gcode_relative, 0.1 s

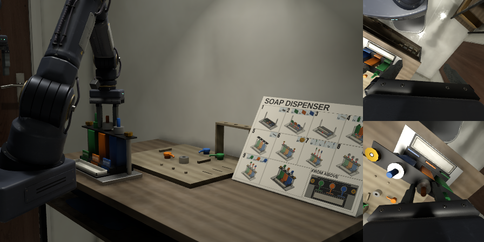R 462 -125 943, 0 0 -100, -18 98 0, 43. L 311 231 1123, 0 0 -100, 0 100 0, 110. Base. Camera -790 -903 1192, 92 37 -16, 37 -93 0

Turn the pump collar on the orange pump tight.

T1 G91 G1 X0.0 Y-0.1 Z-0.3 A0.2 B0.1 C11.1 S43.3
